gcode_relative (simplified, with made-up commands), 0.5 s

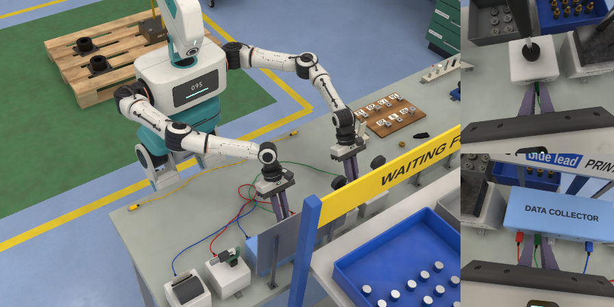R 685 -6 53, 43 -2 -90, -7 -100 0, 17. L 709 315 52, 43 -3 -90, -7 -100 0, 11. Base. Camera 1409 -737 1412, -57 40 -71, 59 81 -1

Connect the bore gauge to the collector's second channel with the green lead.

T1 G91 G1 X0.1 Y0.5 Z-0.1 A0.0 B0.5 C0.1 S33.9
T2 G91 G1 X-0.1 Y-0.3 Z0.4 A-0.1 B0.3 C-0.1 S30.3
M100 (base) -0.9 -0.1 0.0
